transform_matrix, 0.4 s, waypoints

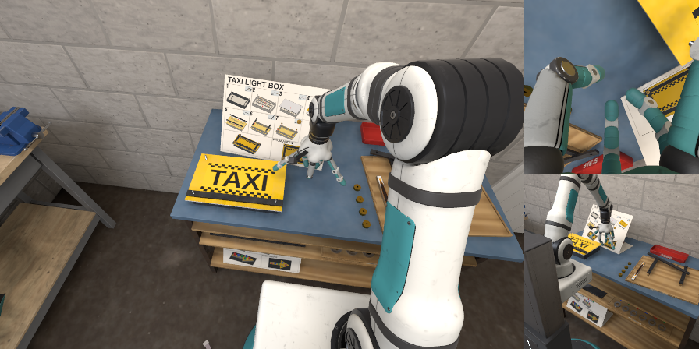R 560 109 121, 0 0 -100, 99 -12 0, 36, tips 0 -26 147, 112 -37 129, 15 21 147, -15 21 146, -109 -35 133. Base. Head 8 53. Camera 15 198 796, 59 8 -80, 14 -99 0
matrix: 0.123 0.992 -0.001 0.560 0.992 -0.123 0.004 0.109 0.004 -0.001 -1.000 0.121; gripper: 0.036; thumb: 0.000 -0.026 0.147; index: 0.112 -0.037 0.129; middle: 0.015 0.021 0.147; ring: -0.015 0.021 0.146; little: -0.109 -0.035 0.133
base: 0.000 0.000 0.000
head: 0.140 0.926

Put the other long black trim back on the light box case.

matrix: 0.201 0.980 -0.001 0.627 0.980 -0.201 0.002 -0.041 0.002 -0.002 -1.000 0.121; gripper: 0.035; index: 0.112 -0.037 0.130; little: -0.113 -0.037 0.129
head: 0.138 0.926
